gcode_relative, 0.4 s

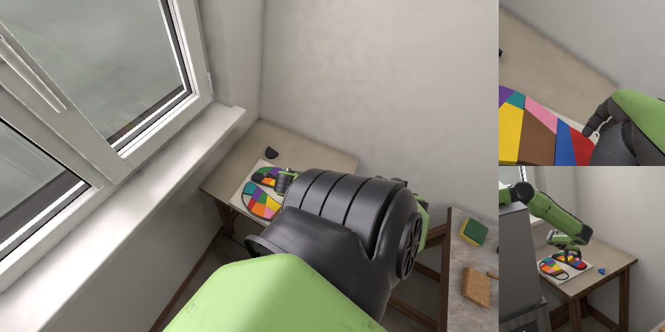R 207 -473 62, -6 -5 -100, -8 -100 5, 48, tips 15 4 124, 15 90 125, 7 43 74, -10 40 66. Base. Head -49 56. Camera 97 -54 793, 37 -43 -82, -75 -66 0

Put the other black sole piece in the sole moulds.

G91 G1 X97.8 Y-50.0 Z-0.6 A-1.0 B-9.4 C1.9 S43.4
M100 (thumb) 0.1 2.0 0.0
M100 (index) 0.0 -2.5 0.0
